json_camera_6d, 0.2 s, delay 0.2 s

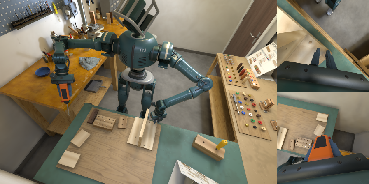R -436 14 813, -3 94 35, -97 5 -22, 42. L 140 232 1054, -5 68 73, 96 -15 21, 20. Base. Camera 978, 5 -67 -74
{"right": {"position": [-0.436, 0.014, 0.813], "rotation": [0.224, 0.344, -0.912, -0.974, 0.048, -0.221], "gripper": 0.042}, "left": {"position": [0.140, 0.232, 1.054], "rotation": [-0.258, -0.715, 0.650, 0.965, -0.155, 0.213], "gripper": 0.020}, "base": [0.000, 0.000, 0.000]}

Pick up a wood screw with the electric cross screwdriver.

{"right": {"position": [-0.435, 0.015, 0.812], "rotation": [0.224, 0.345, -0.911, -0.974, 0.048, -0.222], "gripper": 0.032}, "left": {"position": [0.141, 0.242, 1.066], "rotation": [-0.258, -0.719, 0.646, 0.965, -0.163, 0.204], "gripper": 0.020}, "base": [0.000, 0.000, 0.000]}
